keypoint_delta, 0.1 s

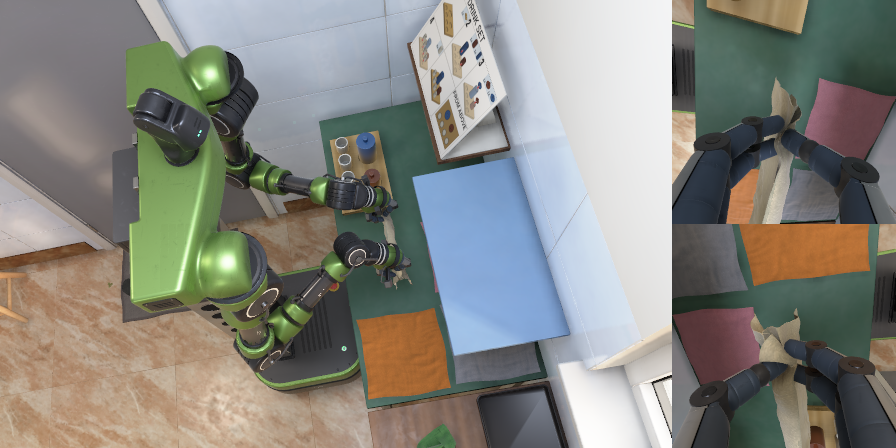R -37 1589 522, 17 99 2, -98 17 -10, 0, tips 0 -5 141, 12 8 145, -12 7 145. L -66 1590 698, 16 99 4, 95 -17 26, 0, tips 0 6 141, 12 -8 145, -12 -9 145. Base. Camera 1825, -12 91 39, 99 13 0

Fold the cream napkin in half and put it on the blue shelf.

R509445502512496501513498500t500516492i500483492m500485493 L510445500510496505511498505t500484492i500517491m500515493 B500500500
